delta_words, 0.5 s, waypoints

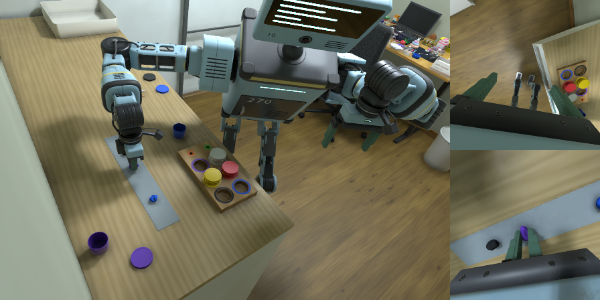R -186 770 663, 0 100 0, 43 0 -90, 13. L 424 510 594, 0 100 0, -100 0 -5, 110. Base. Camera 791, 11 70 71, 99 -16 0

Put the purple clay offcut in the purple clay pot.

R left 2 up 51 near 23 tipnear 2 cw 17 close 4 L right 0 tipaway 0 B500500500
